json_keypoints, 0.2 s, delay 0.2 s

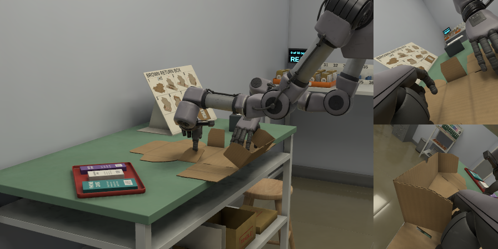R 444 -118 865, 2 3 -100, 3 100 3, 96, tips 15 -12 122, 26 106 124, 5 107 125, -16 106 122, -40 102 103. L 592 36 902, 9 -37 -92, -38 85 -38, 40, tips 13 -7 116, 24 -82 116, 5 -44 74, -11 -40 66, -27 -38 59. Base. Camera -279 1768 1379, 46 -87 -21, -88 -47 0
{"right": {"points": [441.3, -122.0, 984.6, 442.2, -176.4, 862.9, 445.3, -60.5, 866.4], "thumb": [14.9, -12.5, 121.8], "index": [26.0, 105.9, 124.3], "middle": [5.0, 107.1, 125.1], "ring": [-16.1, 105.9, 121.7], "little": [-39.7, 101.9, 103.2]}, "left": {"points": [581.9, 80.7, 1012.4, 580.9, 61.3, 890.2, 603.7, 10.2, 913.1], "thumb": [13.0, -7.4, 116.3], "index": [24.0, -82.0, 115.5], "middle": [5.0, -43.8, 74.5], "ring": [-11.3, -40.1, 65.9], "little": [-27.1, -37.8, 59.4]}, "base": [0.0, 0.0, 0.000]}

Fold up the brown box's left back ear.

{"right": {"points": [436.7, -120.2, 967.4, 434.7, -174.8, 847.5, 438.3, -65.8, 847.4], "thumb": [15.0, -8.3, 122.6], "index": [25.9, 106.7, 124.3], "middle": [5.0, 93.1, 128.4], "ring": [-15.9, 106.1, 121.7], "little": [-39.4, 102.0, 103.7]}, "left": {"points": [583.9, 69.1, 989.2, 583.4, 49.1, 867.3, 605.7, -0.8, 889.6], "thumb": [15.0, -9.6, 114.1], "index": [23.8, -82.2, 115.6], "middle": [5.0, -43.8, 74.6], "ring": [-11.3, -40.1, 65.7], "little": [-27.1, -37.4, 59.4]}, "base": [0.0, -0.1, 0.000]}
